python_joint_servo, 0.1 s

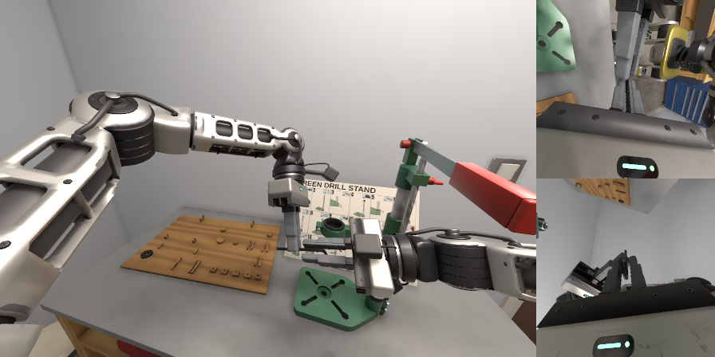R joints 108 35 -119 109 26 25 36, 404 66 267, -4 97 -22, -87 -15 -48, 16. L joints 122 25 -124 80 -26 91 -54, 405 96 270, -50 -25 -83, -87 15 48, 4. Torso joints 416. Base. Head 22 20. Camera 126 36 510, 87 36 -34, 38 -92 0
right.servo_j([1.883, 0.612, -2.075, 1.899, 0.446, 0.428, 0.636])
right.gripper.move(0.016)
left.servo_j([2.137, 0.431, -2.162, 1.397, -0.447, 1.595, -0.947])
left.gripper.move(0.004)
torso.move(0.416)
base.move(0.000, 0.000, 0.000)
head.move(0.391, 0.351)

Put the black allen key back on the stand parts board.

right.gripper.move(0.015)
left.gripper.move(0.000)
